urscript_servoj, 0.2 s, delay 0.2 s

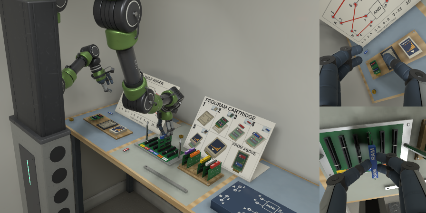R joints -16 16 64 34 -71 98, 531 -47 903, 1 -10 -99, -2 -99 10, 5, tips 0 -9 143, 12 12 146, -12 12 146. L joints 24 -11 120 23 -105 20, 462 328 1074, 66 13 -74, -50 -67 -56, 37, tips 0 28 146, 12 -26 147, -12 -26 147. Torso joints 840. Base. Camera -629 -1091 1754, 66 63 -41, 70 -71 5
servoj([-0.2739, 0.2741, 1.1120, 0.5981, -1.2456, 1.7078]) # right
rq_move(245) # right
set_thumb([0.000, -0.009, 0.143]) # right
set_index([0.012, 0.012, 0.146]) # right
set_middle([-0.012, 0.012, 0.146]) # right
servoj([0.4249, -0.1991, 2.0917, 0.3952, -1.8378, 0.3416]) # left
rq_move(181) # left
set_thumb([0.000, 0.028, 0.146]) # left
set_index([0.012, -0.026, 0.147]) # left
set_middle([-0.012, -0.026, 0.147]) # left
set_torso([0.840])
set_base([0.000, 0.000, 0.0000])

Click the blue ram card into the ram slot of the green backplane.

servoj([-0.2716, 0.2698, 1.1278, 0.5958, -1.2644, 1.7163]) # right
rq_move(255) # right
set_thumb([0.000, 0.022, 0.123]) # right
set_index([0.012, -0.016, 0.131]) # right
set_middle([-0.012, -0.015, 0.132]) # right
servoj([0.4238, -0.1964, 2.0945, 0.3957, -1.8427, 0.3447]) # left
set_thumb([0.000, 0.028, 0.145]) # left
set_index([0.012, -0.026, 0.146]) # left
set_middle([-0.012, -0.026, 0.146]) # left
set_torso([0.838])
set_base([0.000, 0.000, 0.0001])
